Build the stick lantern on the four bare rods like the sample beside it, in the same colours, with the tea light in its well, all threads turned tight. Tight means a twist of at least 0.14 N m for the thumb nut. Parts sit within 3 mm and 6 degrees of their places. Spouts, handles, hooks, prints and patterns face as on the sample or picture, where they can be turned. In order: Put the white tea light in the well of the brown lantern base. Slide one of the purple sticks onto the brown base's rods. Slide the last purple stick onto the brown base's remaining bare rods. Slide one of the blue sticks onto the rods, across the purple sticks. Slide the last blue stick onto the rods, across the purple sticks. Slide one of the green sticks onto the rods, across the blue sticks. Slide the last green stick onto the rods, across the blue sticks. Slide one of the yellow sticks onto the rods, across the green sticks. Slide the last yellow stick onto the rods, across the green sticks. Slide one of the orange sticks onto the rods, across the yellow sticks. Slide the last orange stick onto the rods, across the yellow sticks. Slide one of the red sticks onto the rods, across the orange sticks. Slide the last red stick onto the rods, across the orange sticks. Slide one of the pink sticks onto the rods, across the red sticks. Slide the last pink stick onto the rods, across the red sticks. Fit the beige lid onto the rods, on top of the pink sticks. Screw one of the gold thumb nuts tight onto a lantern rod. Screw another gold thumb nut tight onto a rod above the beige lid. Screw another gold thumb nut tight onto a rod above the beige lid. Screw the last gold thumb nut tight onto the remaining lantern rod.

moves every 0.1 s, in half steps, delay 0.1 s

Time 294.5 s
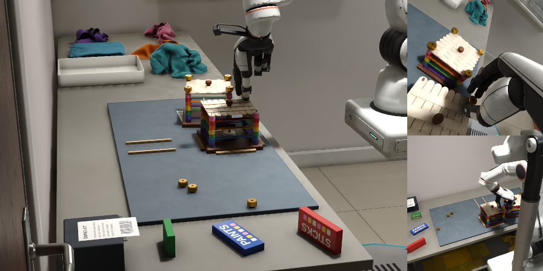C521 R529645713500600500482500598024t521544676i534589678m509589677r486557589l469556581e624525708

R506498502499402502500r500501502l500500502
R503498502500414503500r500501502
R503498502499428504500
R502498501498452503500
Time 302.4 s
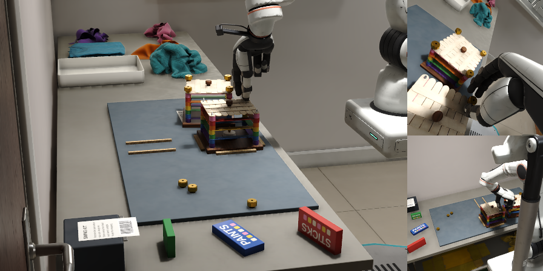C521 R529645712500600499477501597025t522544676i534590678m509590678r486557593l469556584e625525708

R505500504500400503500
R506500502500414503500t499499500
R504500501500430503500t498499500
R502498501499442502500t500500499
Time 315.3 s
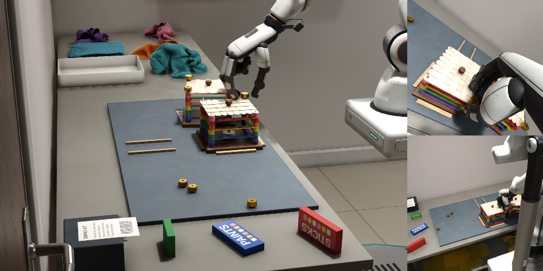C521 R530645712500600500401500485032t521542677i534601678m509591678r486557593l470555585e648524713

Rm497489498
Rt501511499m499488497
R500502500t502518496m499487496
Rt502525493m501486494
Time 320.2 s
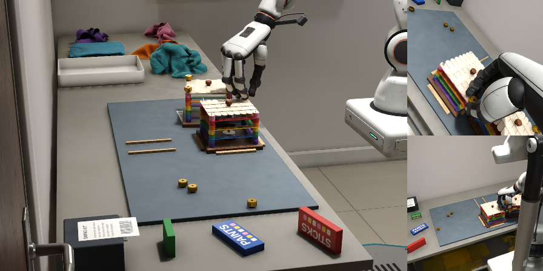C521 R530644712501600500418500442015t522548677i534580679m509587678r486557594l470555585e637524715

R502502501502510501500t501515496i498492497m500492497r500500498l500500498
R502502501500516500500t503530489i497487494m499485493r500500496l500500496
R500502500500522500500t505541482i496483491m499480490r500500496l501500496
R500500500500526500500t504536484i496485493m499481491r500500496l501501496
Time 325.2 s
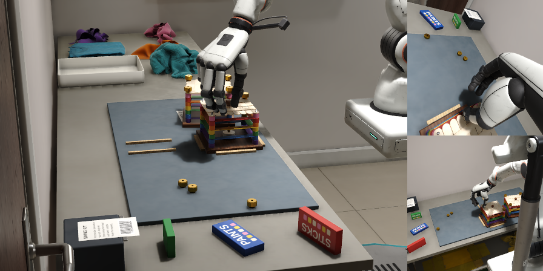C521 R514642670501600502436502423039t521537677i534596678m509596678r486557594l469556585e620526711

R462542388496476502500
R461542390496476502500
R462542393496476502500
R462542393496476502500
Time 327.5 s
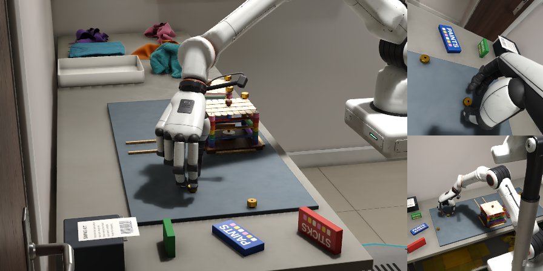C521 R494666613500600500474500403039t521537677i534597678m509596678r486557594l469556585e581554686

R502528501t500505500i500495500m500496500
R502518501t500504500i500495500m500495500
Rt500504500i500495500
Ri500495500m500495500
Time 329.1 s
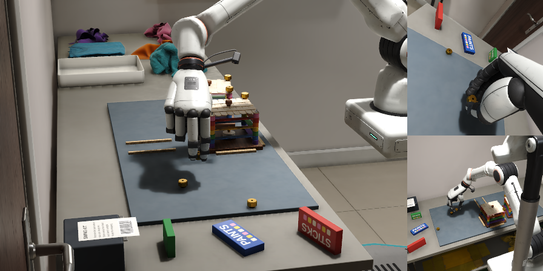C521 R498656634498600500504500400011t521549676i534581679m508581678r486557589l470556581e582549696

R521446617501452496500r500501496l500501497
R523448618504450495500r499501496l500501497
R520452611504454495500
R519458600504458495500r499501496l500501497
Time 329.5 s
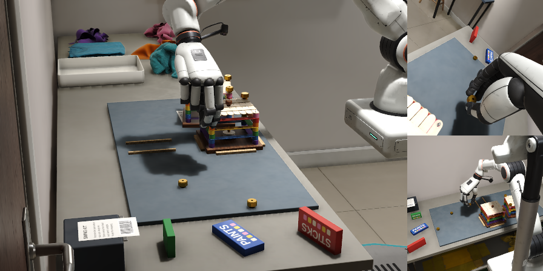C521 R502645659498600499539499408011t521549676i534581678m509581677r486558584l470558576e582547704

R515472578505468496500
R510486547505480496500
R505494524504490495500r500502498l500501498
hold
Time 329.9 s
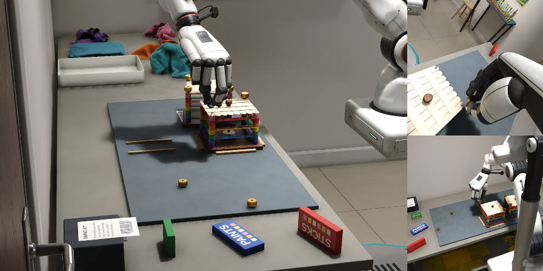C521 R505638675498600499560500420011t521549676i534581678m509581677r486559581l469559573e582547709

hold
hold
hold
hold
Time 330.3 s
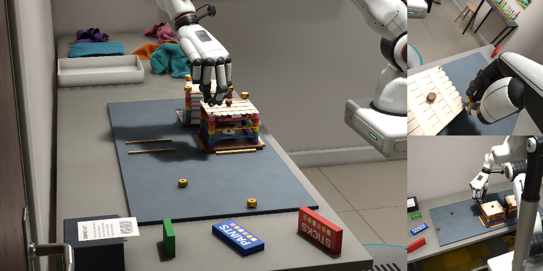C521 R506638676500600500561500421011t521549676i534581678m509581677r486560579l469560572e581548709

R504500501
hold
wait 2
R499510504
R498520506
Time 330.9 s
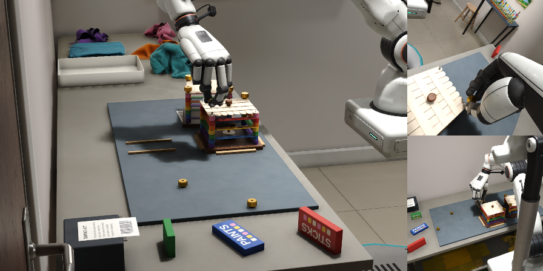C521 R506639676500600500561500421011t521549676i534581678m509581677r486560579l469560572e581547709

R499518504
R500510503
R503506502
R503506502
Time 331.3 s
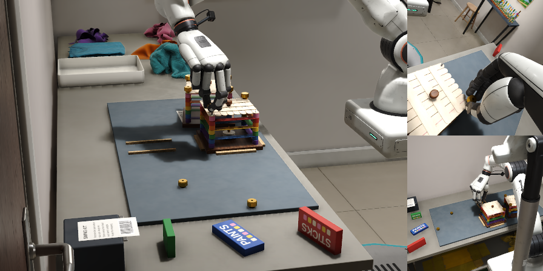C521 R505642677501600500561500421011t521549676i534581678m509581677r486560579l469560572e580549709

R502504501
R502506501502500501500
R502506501
R502506501
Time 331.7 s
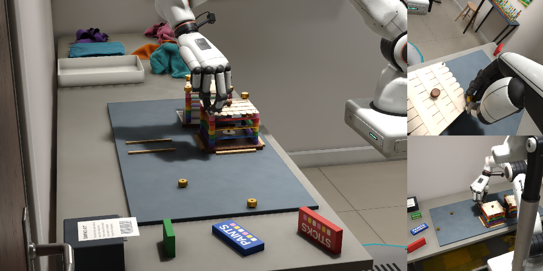C521 R505644677500600500561500421011t521549676i534581678m509581677r486560579l469560572e580549709

R502504501
hold
hold
R502500501499538502500
R502500501499578502500t502518495m500493498r500501500
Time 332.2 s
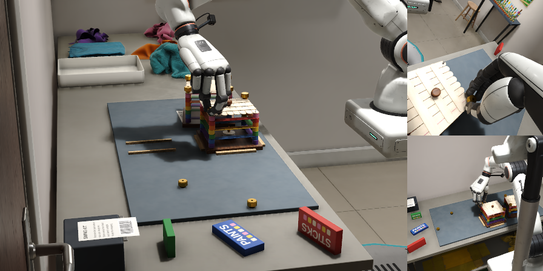C521 R505645677500600501561500421011t521549676i534581678m509581677r486560579l469560572e579549709

R502500501499596502500
R502500501499602502500
R503500502500602503500
R503500502500598503500
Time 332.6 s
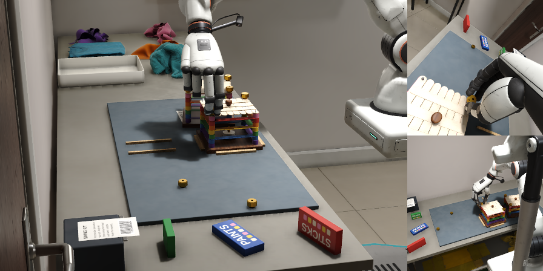C521 R505645677501600501501501400011t521548677i534580678m509580677r486561580l469560572e593538713

R504502501499590504500
R504500501499582504500
R504500501500572503500
R504502501500562503500
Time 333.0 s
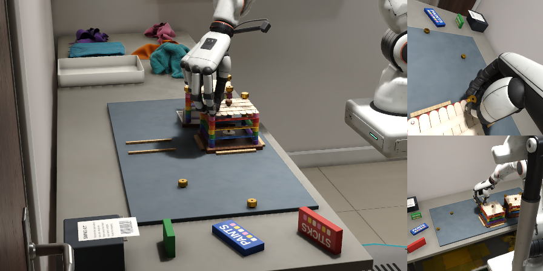C521 R505645677501600500438501422011t521548677i534580678m509581678r486561580l469560572e611529712

R504502501502550504500
R504502501503542502500
R503502500502536501500
R502502501502532501500
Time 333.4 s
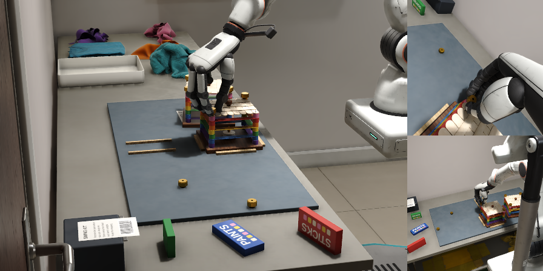C521 R505644677500600500412500452011t521549677i534581678m509581678r486561580l469560572e620526710

R502502501500528500500
R503502500500524500500
R503502500503522500500
R503502500503522500500
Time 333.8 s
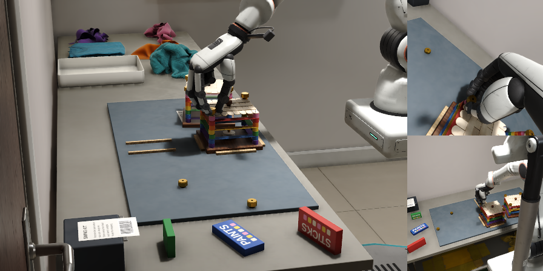C521 R505644677500600499404500472011t521548677i534581678m509581678r486561580l469560572e622526710

R502502501500524500500
R503502500500526500500
R503502500500528500500
R503502500501532498500
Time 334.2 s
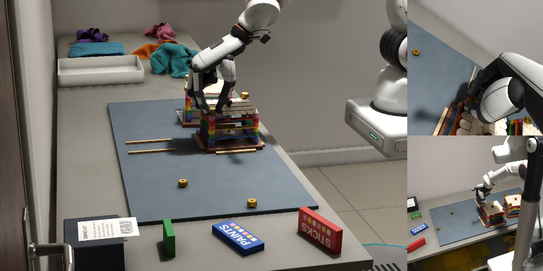C521 R505644677500600499401500490011t521549677i534580678m509581678r486561580l469560572e623526709

R503502500501540498500
R503502500503548500500
R502502501502566501500
R502502501502582501500
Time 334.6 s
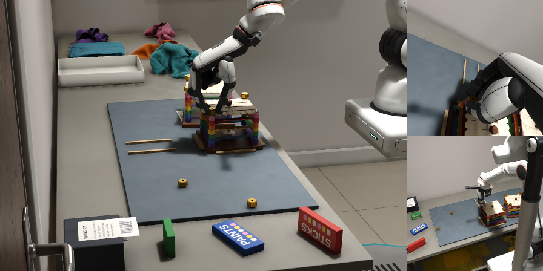C521 R505644677500600499402500519011t521549677i534581678m509581678r486561580l469560572e622526707

R500502500501592498500
R500502500501598498500
R500502500501600498500
R500502500502604497500
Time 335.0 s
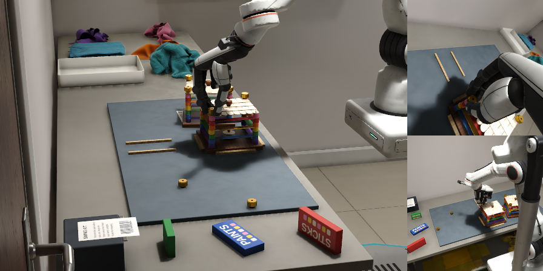C521 R505644677499600499434500575011t521548677i534580678m509581678r486561580l469560572e612530698

R500502500502606497500
R500502500501608498500
R502502501500610497500
R502502501500614497500
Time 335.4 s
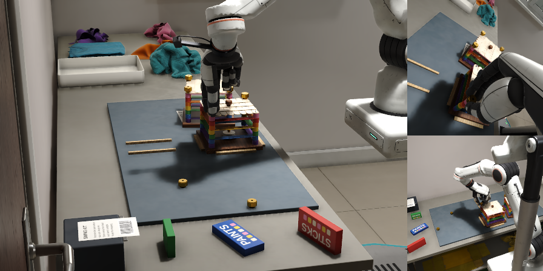C521 R505645677498600500506500600011t521548677i534580678m509581678r486561580l469560572e594541689

R500502503498614499500
R502502501498612499500
R502502501497612498500
R500502503496610499500
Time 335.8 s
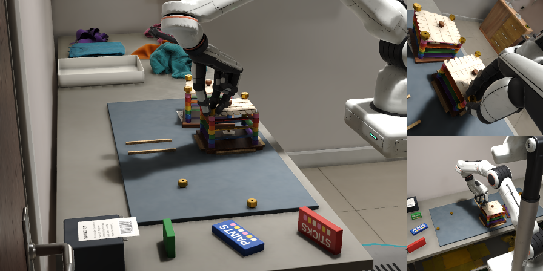C521 R505645677499600501578500562011t521549677i534580678m509581678r486561580l469560572e577556689

R500502503497600500500
R500502503497590500500
R500500503496582499500
R502500501496576499500
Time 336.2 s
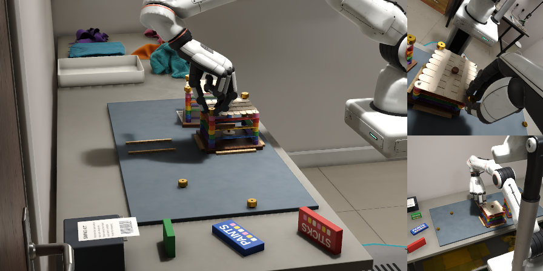C521 R505645677499600502600501492011t521549677i534581678m509581678r486561580l469560572e571561697

R502500501497550500500
Rt503517495i498490497m499493497
hold
hold
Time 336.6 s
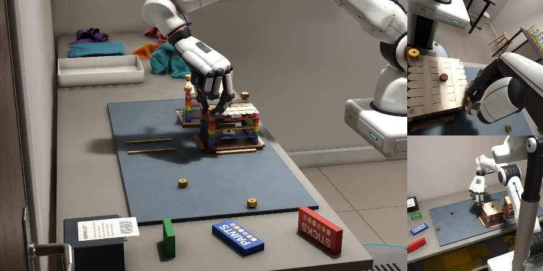C521 R505645677500600501590500456011t521549677i534581678m509581678r486561580l469560572e572557703

R502502501499496502500t501510497i499495498m500496498
R500502500499492502500t500501500i500499500m501500500
R500500500500490500500t500499500i500501500m500501500
R502502501500490500500t499498500i499501500m500502500
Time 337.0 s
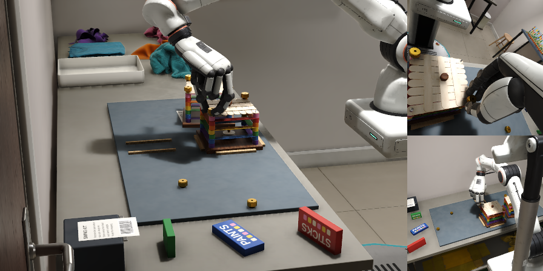C521 R505645677500600500591500459012t522548677i534581679m508581678r486561580l469560572e573557703

R502502501500486500500t499498500i499502500m500502500
R502500501500478500500t500497500i500502500m500503500
R502500501500456500500t500495500i500509499m500508500r500498503l500499502
R502500501500432500500t500497500r500499505l501497508
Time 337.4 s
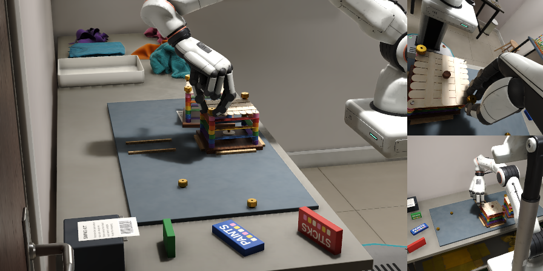C521 R505645677500600500595500469017t521545677i534584679m509584678r486561580l469560572e572559701

R501500498500414500500t500499500r500496507l501498505
R501498498502406501500i500501500m500501501r500498508l502496505
R504498498503396500500i500498500m500499500r500500505l501499506
R504498501504388501500r500501505
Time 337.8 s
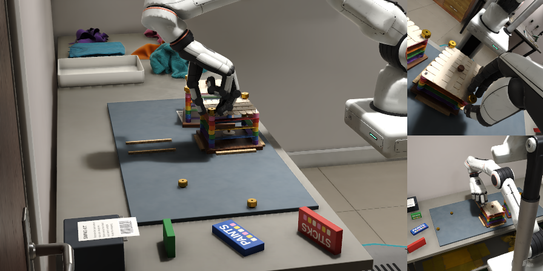C521 R505645677499600499596501527027t521543677i534592678m508591678r486557587l469556578e572560693

R502498504504384501500r500500503l500501504
R500498507503382502500r500500503l500500502
R498500506502386501500r500499502
R502500501502390501500i501502501
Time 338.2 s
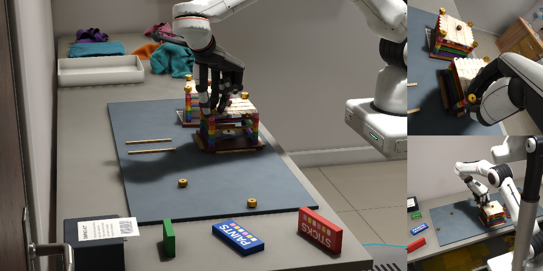C521 R505645677500600499542501591025t521543677i533588677m508590678r486558592l470556584e585549687

R503500500502392501500i501502501
R504500501502394501500i501502501
R504500501499398502500
R504496501499400502500
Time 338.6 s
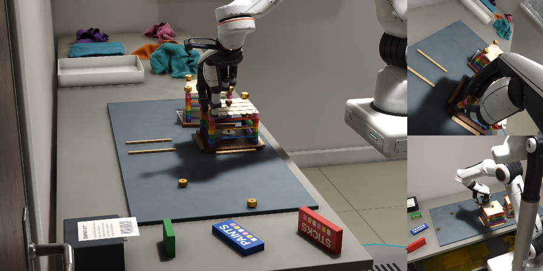C521 R505645677501600500464500593025t521543677i534590678m508588677r486557594l470555584e603535693

R505496504498402503500i499500499m501502501
R503498502498404503500m501502501
R503498502498414503500
R503498502499432502500
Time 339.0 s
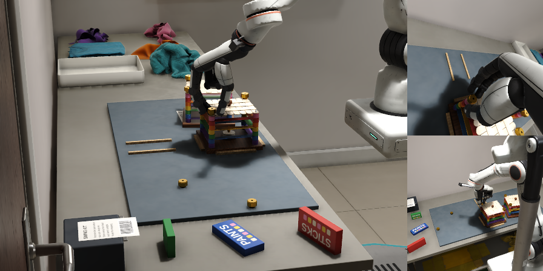C521 R506645676501600501411501545025t521543677i533590678m509589677r486557594l470555584e618527703

R502498504497444500500m500503502
R500498503497454500500m500501501
R499496504496462502500m500499500
R500496503496468502500
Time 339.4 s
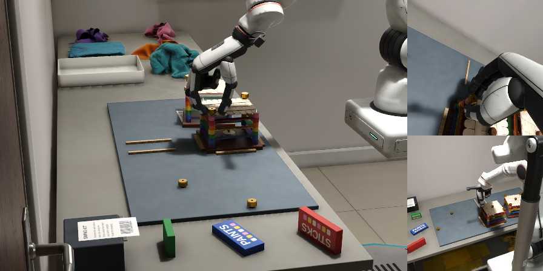C521 R506645676501600501400501501027t521543677i533590678m509591679r486557594l470555584e622526708

R500496503499474502500
R500498503499476502500
R500498503497478500500
R500498503498478499500
